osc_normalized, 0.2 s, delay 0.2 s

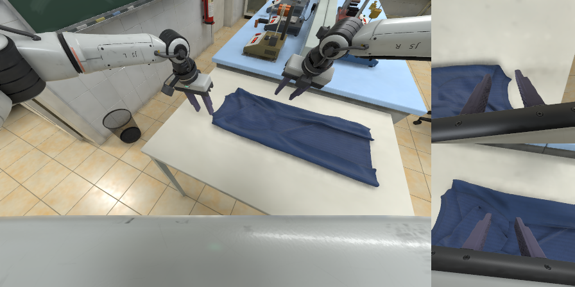R 624 -278 941, 44 0 -90, -33 -93 -16, 51. L 579 46 897, 16 -22 -96, 43 89 -13, 52. Base. Head 0 57. Camera 140 0 1315, 55 0 -84, 0 -100 0

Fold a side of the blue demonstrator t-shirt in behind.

[-0.066, -0.133, -0.001, -0.002, 0.011, -0.046, 0.21, 0.000, -0.127, 0.005, -0.012, 0.002, -0.062, 0.19, 0.000, 0.000, 0.052, 0.000, 0.000]
